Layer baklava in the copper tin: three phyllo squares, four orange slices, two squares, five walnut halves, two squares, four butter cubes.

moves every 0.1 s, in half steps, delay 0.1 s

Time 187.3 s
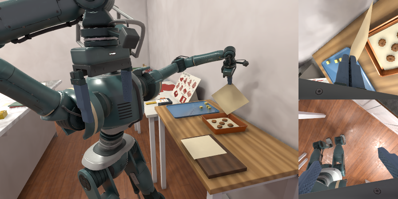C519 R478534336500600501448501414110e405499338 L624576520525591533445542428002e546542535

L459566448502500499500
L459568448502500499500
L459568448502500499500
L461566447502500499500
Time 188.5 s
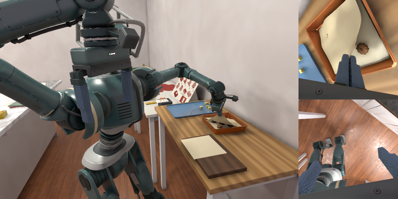C519 R478534336500600501448501414110e405499338 L601615490528588537446547430002e549551534

L483542478
L485540481
L488536484
L493522491
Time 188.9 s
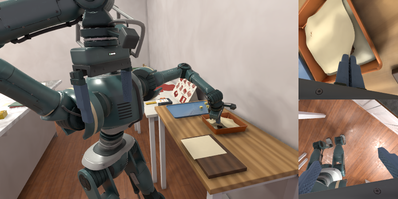C519 R478534336500600501448501414110e405499338 L597624485528588537446547430002e552551530

hold
hold
hold
hold
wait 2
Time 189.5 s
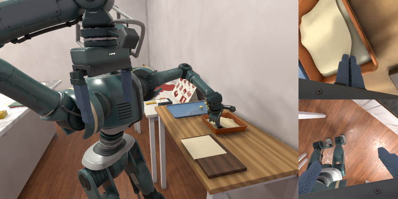C519 R478534336500600501448501414110e405499338 L597626484528588537446547430002e553552529

L500500500500500500512
hold
hold
hold
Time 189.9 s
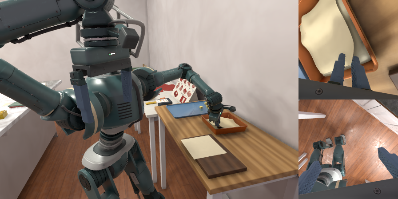C519 R478534336500600501448501414110e405499338 L597626484528588537446547430014e553552529

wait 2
L494476492
L485452481500500500520
L472448461
L457458442502498499500
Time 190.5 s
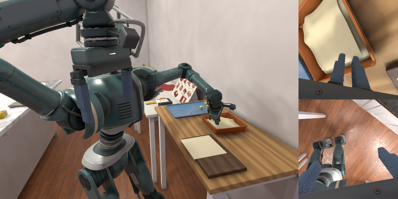C519 R478534336500600501448501414110e405499338 L595621483528588537446547430014e553551530

L445476427503496498500
L437490417
L432498414502496499500
L432500414502496499500
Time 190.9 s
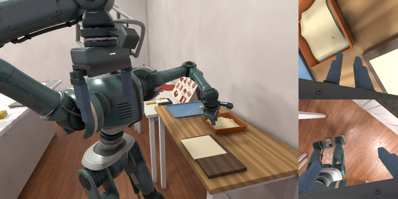C519 R478534336500600501448501414110e405499338 L584615468529587539448548430027e560547519

L433500412503496500500
L432498411503496500500
L432498411e522488383
L433498412502498499500e511472379
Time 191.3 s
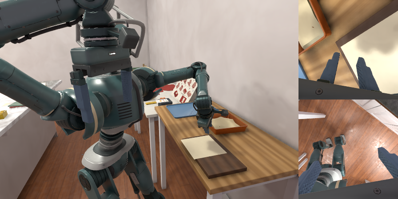C519 R478534336500600500448501414110e405499338 L570614449529586541450551430034e569546497

L433498415502496499500e501476379
L432498414502496499500e489478376
L433498412502498499500e479478379
L435500414502498499500e472490387
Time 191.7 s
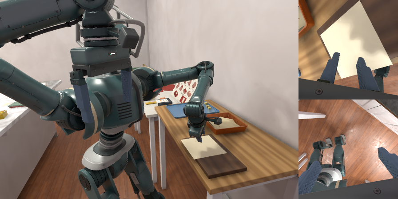C519 R478534336500600500448501414110e405499338 L555614430529585543452552429034e569541470

L438510419502498499500
L445522431502498499500e464508406
L472538468e474502441
L500548503e494510482
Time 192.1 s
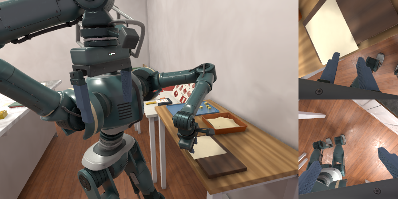C519 R478534336500600501448501414110e406499338 L542616413530584546454554430034e563541447

L508534514
L505512509
L501500502500500500500
L500500500
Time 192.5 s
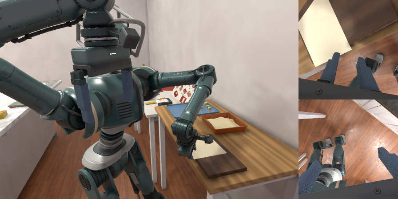C519 R478534336500600501448501414110e405499338 L542623414529584545454554429034e562542445

L501504502
L509518511
L513534520
L515540522
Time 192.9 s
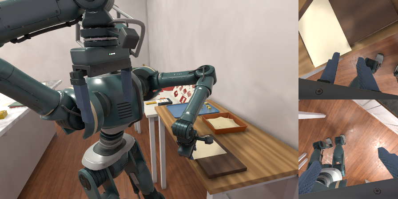C519 R478534336500600501448501414110e405499338 L543624415530584546454554430034e563543446

L513536520
L511532517
L511528517
L508518514
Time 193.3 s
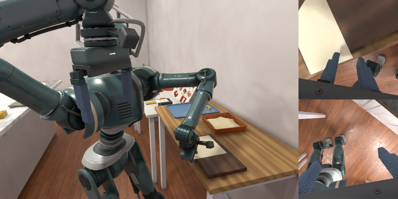C519 R478534336500600501448501414110e405499338 L545632419529584546454554429034e564547448

L506506511
L505492506
L502482503
L502478503
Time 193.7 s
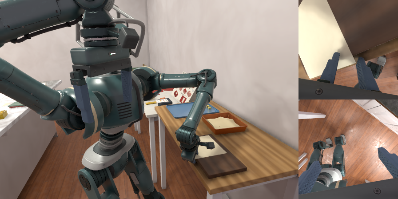C519 R478534336500600501448501414110e405499338 L547634422529584546454554429034e565548450

L502480503
L501488502
hold
hold
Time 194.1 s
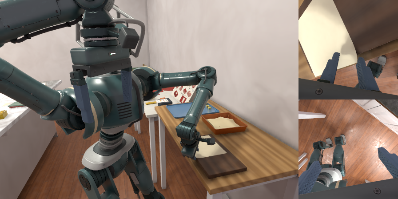C519 R478534336500600501448501414110e405499338 L547630422529584545454554429034e566546452

L500500500500500500495
hold
L500500500500500500495
L500500500500500500495
hold
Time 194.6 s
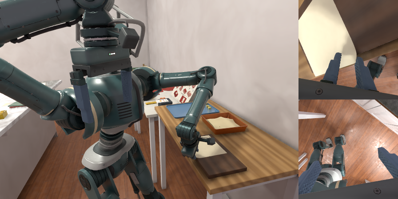C519 R478534336500600501448501414110e405499338 L547630422529584545454554429028e566545452

L500500500500500500495
hold
L500500500500500500495
hold
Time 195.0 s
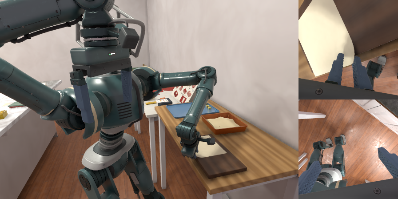C519 R478534336500600501448501414110e405499338 L547630422529584545454554429019e566545452

L500500500500500500496
hold
L500500500500500500497
hold
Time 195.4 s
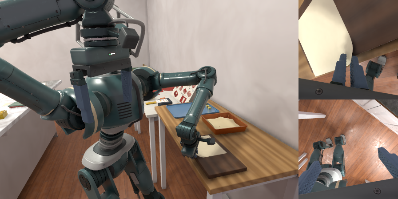C519 R478534336500600501448501414110e405499338 L547630422529584545454554429009e566545452

L500500500500500500497
hold
hold
L507470512
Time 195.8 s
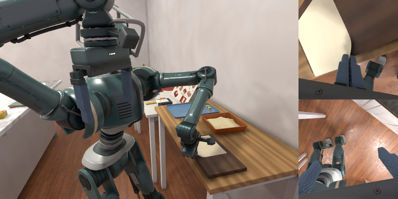C519 R478534336500600501448501414110e405499338 L547630422529584545454554429002e566545452

L514440524
L522424531500498500505
L522420534
L521416529
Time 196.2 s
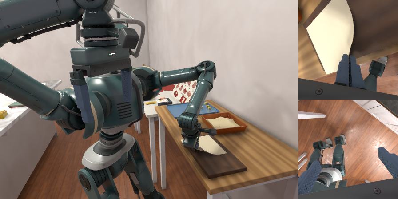C519 R478534336500600501448501414110e405499338 L550620427529584545455554429002e567539460

L518414526500500500500e493444559
L515406522498500501500
L510398515497500502500
L505394506497500502500e469430542
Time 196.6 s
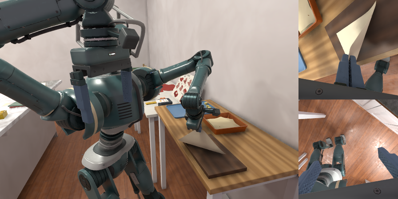C519 R478534336500600501448501414110e405499338 L554601432529585545454553429002e566527472

L501392502495500504500e456416535
L507390505495500504500e455424543
L516396518495500504500e457442555
L536422543495500504500e465466576
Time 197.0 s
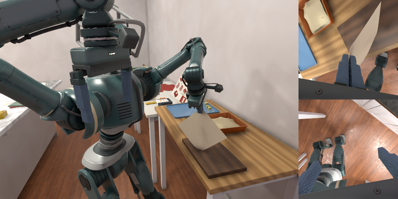C519 R478534336500600501448501414110e405499338 L555577434527587541453549427002e558512482

L553448568495502504500e482498593
L566474580e496526598
L571492587498502501500e498540594
L571500587
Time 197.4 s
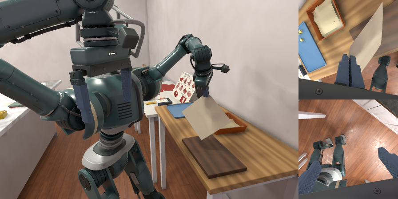C519 R478534336500600501448501414110e405499338 L565565446525589538451545425002e553510501

L571500587499502498500
L571502589498504501500
L571502589
L572500588500502500500
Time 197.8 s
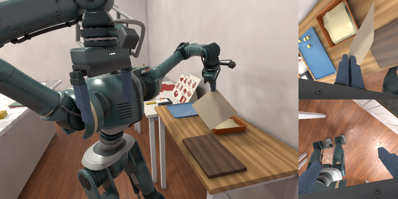C519 R478534336500600501448501414110e405499338 L580565465524590535449543426002e551521519

L571500587499502498500
L571500587500502500500
L572500588500502500500
L573500590500502500500
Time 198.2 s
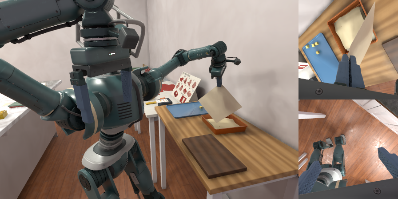C519 R478534336500600501448501414110e405499338 L595565484524591533447541426002e548532530

L572500588500502500500
L572500588500502500500e491512512
L572500588500502500500e495504507
L572498588499502498500
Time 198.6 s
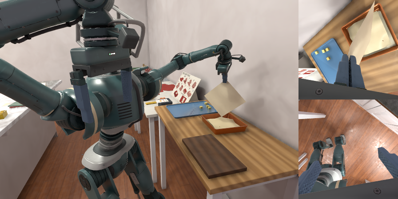C519 R478534336500600501448501414110e405499338 L610565503523592532445539426002e546538535

L571498587499502498500
L564498574500502500500
L551498559500502500500
L530498532
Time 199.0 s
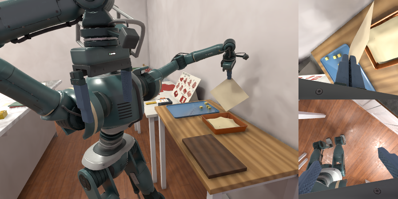C519 R478534336500600501448501414110e405499338 L624565521522593530444537426002e547538534

hold
hold
hold
hold
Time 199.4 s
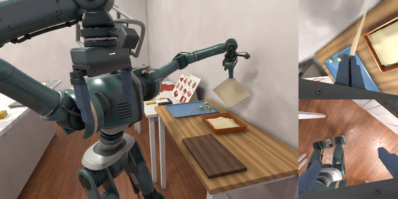C519 R478534336500600501448501414110e405499338 L628565525523593529444537426002e548537532

hold
hold
hold
hold
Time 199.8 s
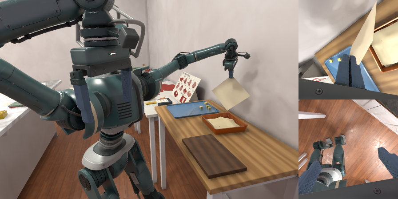C519 R478534336500600501448501414110e405499338 L628565525523593529444537426002e548537532

hold
hold
hold
hold
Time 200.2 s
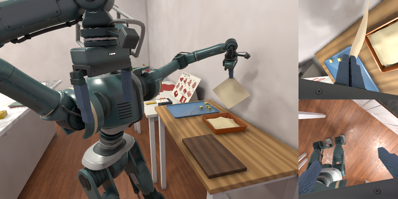C519 R478534336500600501448501414110e405499338 L628565525523593530444537426002e548537532

hold
hold
hold
hold
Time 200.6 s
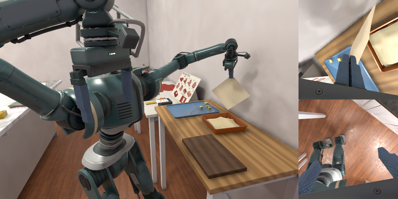C519 R478534336500600501448501414110e405499338 L628565525523593530444537426002e548537532

hold
hold
hold
hold
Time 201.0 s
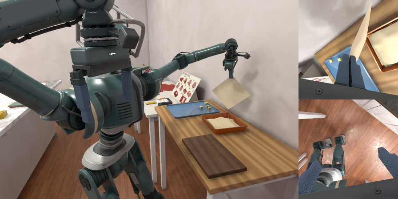C519 R478534336500600501448501414110e405499338 L628565525523593530444537426002e548537532

hold
hold
L494526492503502498500
L488554481506502495500
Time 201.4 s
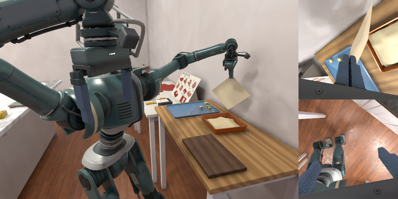C519 R478534336500600501448501414110e405499338 L628565525523593530444537426002e548537532

L477568467506500495500
L467566455
L459566448502500499500
L458566447502500499500
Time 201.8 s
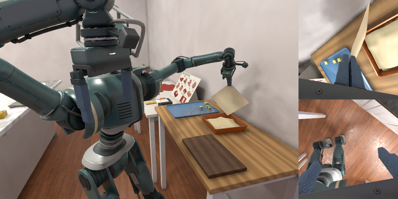C519 R478534336500600501448501414110e405499338 L623577518526591533445542428002e545544537

L459566448502500499500
L459566448502500499500e501520502
L459566448502500499500e503518500
L462564451502500499500e508516497
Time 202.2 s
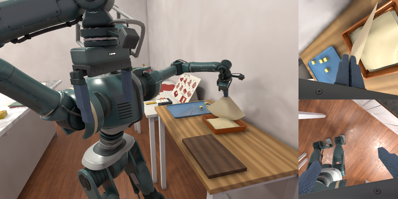C519 R478534336500600501448501414110e405499338 L614591507527590535445544429002e544548538

L464560454e508506494
L465558456502500499500
L468554456
L468554456
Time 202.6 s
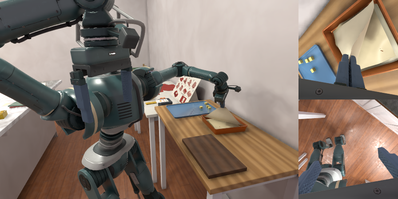C519 R478534336500600501448501414110e405499338 L606605497528589537446546430002e546550537

L470554462
L474550467
L479544473
L483542478e514514486
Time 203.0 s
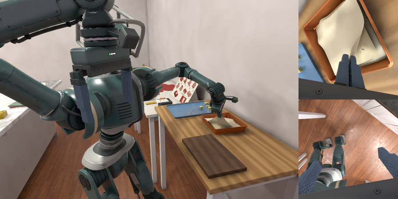C519 R478534336500600501448501414110e405499338 L600616489528588537446547430002e550550533

L486540483e511516489
L488536484e513512484
L493522491
hold
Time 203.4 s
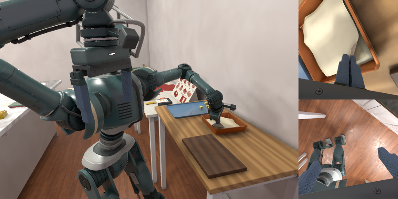C519 R478534336500600501448501414110e405499338 L597625484528589537446547430002e553552530

hold
L500500500
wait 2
L500500500502500499512
hold
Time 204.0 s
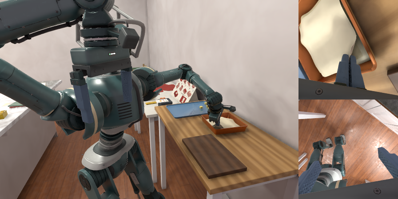C519 R478534336500600501448501414110e405499338 L597626484528589537446546430002e553553529

hold
hold
hold
hold
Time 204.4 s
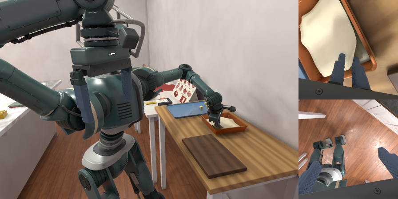C519 R478534336500600501448501414110e405499338 L597626484529588537447547430014e554553529

L494476492
L489450486
L490426485
L493416491
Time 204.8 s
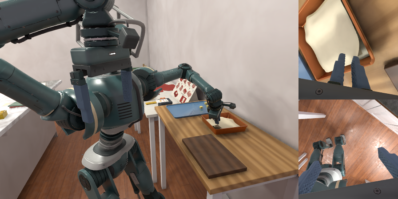C519 R478534336500600501448501414110e405499338 L595619482529588537446547430014e553552529

L496418495
L499434498
L500462500
L501486502500500500500
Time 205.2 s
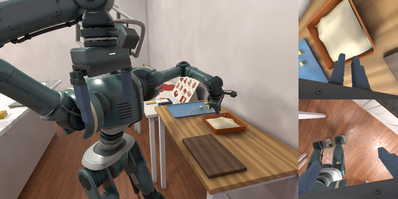C519 R478534336500600501448501414110e405499338 L594603481529588537446547430014e552549531

hold
hold
L502502499 B500500501
B502502507
B506504519
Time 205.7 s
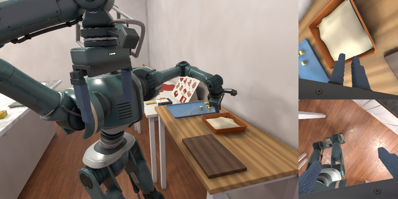C519 R478534336500600501448501414110e406499338 L594602481529588537446547430014e552549531

B509507533
B512510546
B515512556
B518514565
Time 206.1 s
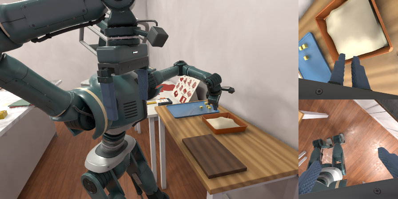C519 R491534339500600501456501410110e419499335 L594602494525588540453547426014e547549540

B520516571
B520517575
B520517576
B519516574
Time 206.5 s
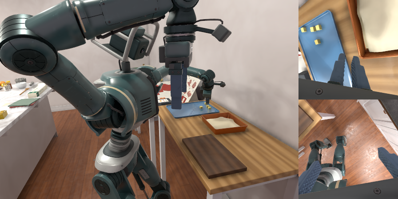C519 R521534351500600501476501403110e451499332 L590602524517588544469547417014e535549559

B518515569
B517513562
B515511553
B511509542
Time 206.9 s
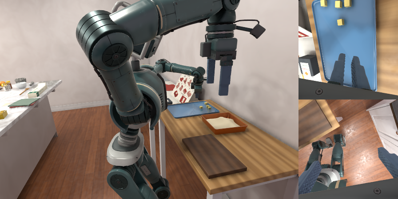C519 R548534369500600501496501400110e484499335 L579602552507588546487547413014e518549575

B508506530
B504503516
hold
hold
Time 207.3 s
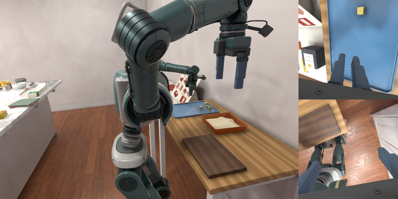C519 R559534379500600500506500400110e498499339 L572603565503588547495547412014e509549581

hold
hold
hold
L517518509492494499522
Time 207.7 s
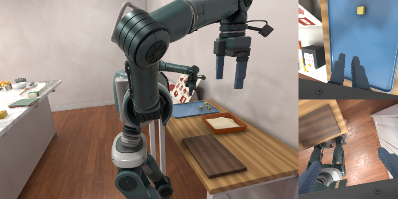C519 R559534378500600501506501400110e498499339 L572602564503588547495547412014e509549581

L535538518480488498500
L547550524473484498500
L550552524472484497500
L550554524472484497500
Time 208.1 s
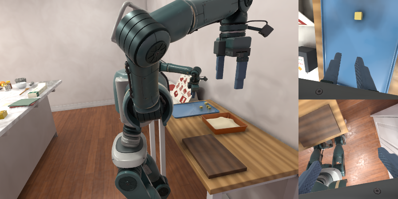C519 R559534378500600501506501400110e498499339 L578609567500593536503536407032e511550580

L550554524472484497500
L553552525472484497500
L553550525473484495500
L546546522476484496500
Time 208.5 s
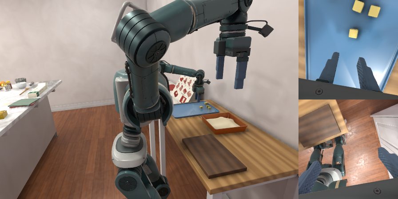C519 R559534378500600501506501400110e498499339 L589621573498599515515515402036e518552578

L538538519479486496500
L521520511488492497500
L508506504
hold
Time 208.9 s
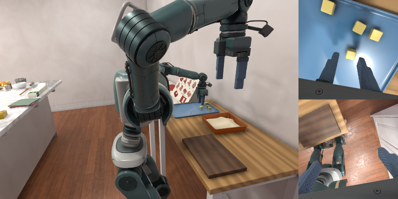C519 R559534378500600501506501400110e498499339 L597628576500600500524500403036e525555576

hold
hold
hold
L499516496500504500500
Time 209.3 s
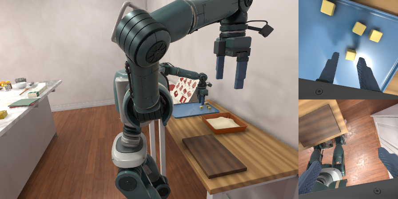C519 R559534378500600501506501400110e498499339 L598628576500600500524500403036e525555576

L498532491500506500500
L499538493
L500534497
L500520500
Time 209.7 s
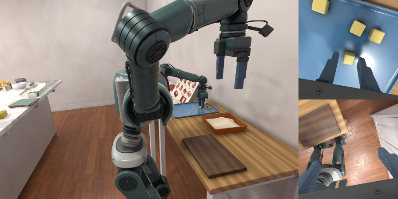C519 R559534378500600501506501400110e498499339 L598635575500600500522500402036e525557575

hold
L500500500
L500500500500500500497
hold
hold
